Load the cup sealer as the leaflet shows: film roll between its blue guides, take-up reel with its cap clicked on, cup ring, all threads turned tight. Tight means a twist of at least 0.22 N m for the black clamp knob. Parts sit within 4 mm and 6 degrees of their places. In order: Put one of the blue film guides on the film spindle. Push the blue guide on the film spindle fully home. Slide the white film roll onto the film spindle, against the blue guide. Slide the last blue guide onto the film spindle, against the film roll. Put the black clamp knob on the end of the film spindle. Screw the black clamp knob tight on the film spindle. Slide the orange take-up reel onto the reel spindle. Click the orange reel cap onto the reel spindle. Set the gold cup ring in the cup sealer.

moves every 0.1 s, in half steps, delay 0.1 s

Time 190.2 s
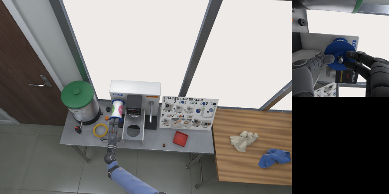C560 R455828393507500600500400500028t500472659i515524660m485522660e524766257

Rt500498500i500502500m500502500
R496496497t500497500i500503500m500503500
R497496490t500496500i500504500m500505500
R497496479t500492500i500508500m500510500
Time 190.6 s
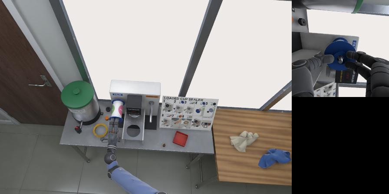C560 R455828393507500600499400500031t500471659i515525660m485524660e524766257

R495496463t500495500
R495496453
R496496459e508496485
R494498471
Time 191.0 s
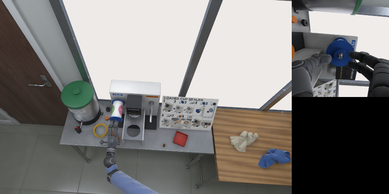C560 R455828386507500600499400500045t500464659i515532660m485533660e526766254

R496498485
hold
Rt500501500
hold
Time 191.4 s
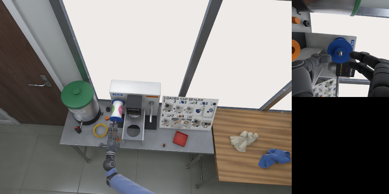C560 R455828382507500600499400500046t500464659i515533660m485533660e526766253

hold
Ri500501500
Rt500493506i500507506m500507506
Rt500478516i500525516m500524516
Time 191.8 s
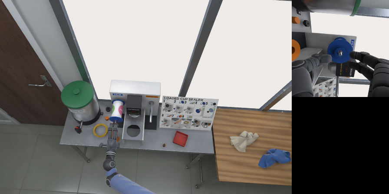C560 R455828382507500600499400500045t500465659i515533660m485533660e526766253

R496498497500500502500t500460519i500544518m500544518
Rt500456512i500548511m500548511
R498496498
Rt500483499i500514499m500514499
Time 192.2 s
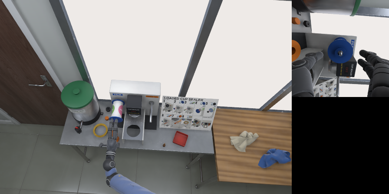C560 R455828382507500600500400500125t500427679i515576679m485575679e526766252

Rt500491498i500504499m500504499
hold
R494496497t500502499i500497500m500497500
R482494497494498499500t500511500i500488500m500488500
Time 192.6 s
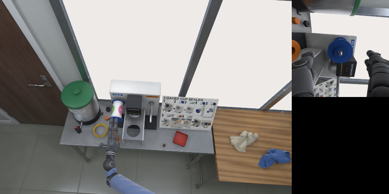C560 R455828382507500600500400500152t500409677i515590678m485590678e527766252

R464490497486498500500
R442486498478498501500t500510499i500490499m500490499
R422488497470498500500t500507499i500490499m500490499e503472523
R413498500464500497500t500506500i500489500m500489500e495476536
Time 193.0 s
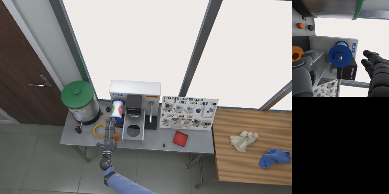C560 R448827382505509599500400509134t500420677i515578679m485577678e527764253

R415512502463502493500t500506500i500488500m500488500e486486542
R424528507463502491500t500507500i500488500m500488500e484488544
R435536515465500491500t500507500i500488500m500488500
R455536520469496493500t500508500i500488500m500488500
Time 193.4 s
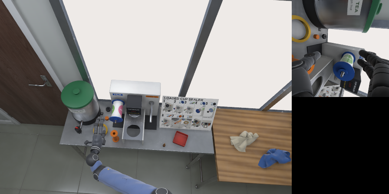C560 R431831383508534594496406535112t500429677i515564678m485563678e524761263

R471530522472492496500t500508500i500488500m500488500
R479524523476492499500t500509500i500488500m500488500
R484530528474492498500t500509500i500488500m500488500
R491540535473492494500t500510500i500488500m500488500e484502524
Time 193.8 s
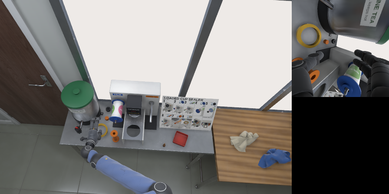C560 R423839388506551586491415552088t500438677i515549678m485549678e522759268

R498548540471492490500t500510500i500490500m500490500e472508538
R507560548470494484500t500509500i500495500m500495500e458518551
R517570553468494481500t500511500i500496500m500496500e447524557
R522566560466492485500t500512500m500498500e443516562
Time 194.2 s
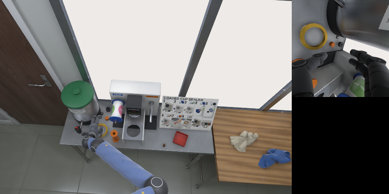C560 R423850397507566575482427566065t500450677i515538678m485537678e516762276

R523558564465488489500t500501500e443508562
R527546568467484491500t500504499i500495499m500495499e444498565
R531538567469484490500t500504500i500499500m500499500e442492568
R537528564477490480500t500507499i500497499m500497499e436490570
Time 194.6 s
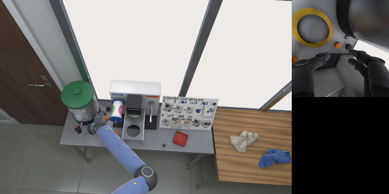C560 R428864411508581558470446579055t500457677i515535678m485535678e504764288

R536518558482492473500t500501500i500502500m500502500
R527508554484492473500t500501500
R513500550483488477500
R497492552479482489500t500501500
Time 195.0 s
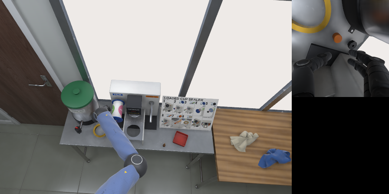C560 R436870424517587546457464583050t500462676i515534678m485534678e491761302

R482486552476478501500
R475482549477476509500
R472486542478476511500
R475490535480478511500
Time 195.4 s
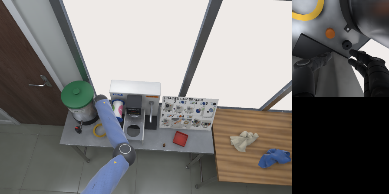C560 R434869435512593534443479579050t500463677i515535678m485535678e477757314

R478496527484484510500
R488504514493490505500
R493506503498496502500
hold
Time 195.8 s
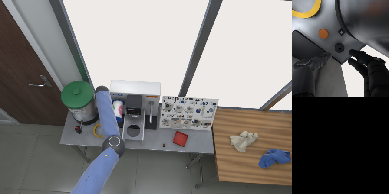C560 R429869441502597524435483574050t500463677i515535678m485535678e464754322

hold
R498498498
hold
Re486492510
